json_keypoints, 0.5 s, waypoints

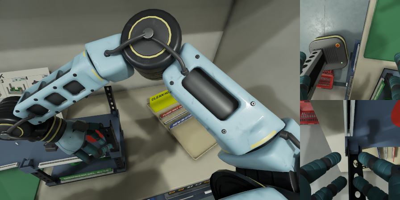R 372 -34 1092, -19 -59 -78, 94 -34 3, 22, tips 19 -19 131, 19 19 131, -19 12 129, -19 -12 128. L 331 405 1105, -2 -8 -100, 99 -17 0, 112, tips 19 67 131, 19 -66 131, -19 -66 131, -19 66 131. Base. Head -32 44. Camera 123 -41 1486, 61 -38 -70, -53 -85 0
{"right": {"points": [394.5, 36.7, 1186.6, 352.3, -27.3, 1091.9, 391.5, -41.3, 1093.0], "thumb": [18.7, -19.1, 131.2], "index": [18.6, 18.7, 131.1], "middle": [-18.6, 11.8, 128.7], "ring": [-18.6, -12.1, 128.5]}, "left": {"points": [333.3, 414.9, 1224.4, 396.3, 394.1, 1104.6, 266.4, 416.1, 1104.9], "thumb": [18.6, 66.5, 130.8], "index": [18.6, -66.3, 131.0], "middle": [-18.6, -66.0, 130.9], "ring": [-18.6, 66.4, 130.9]}, "base": [0.0, 0.0, 0.000], "head": [-0.557, 0.770]}

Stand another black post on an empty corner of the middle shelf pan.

{"right": {"points": [397.1, 44.0, 1199.3, 354.9, -19.8, 1104.6, 394.3, -33.9, 1105.7], "thumb": [18.7, -19.2, 131.2], "index": [18.6, 18.9, 131.1], "middle": [-18.6, 18.9, 131.3], "ring": [-18.6, -19.0, 130.8]}, "left": {"thumb": [18.6, 67.0, 130.9], "index": [18.6, -65.9, 131.2], "middle": [-18.6, -66.6, 131.0], "ring": [-18.6, 66.4, 131.0]}, "base": [0.0, 0.1, 0.000]}
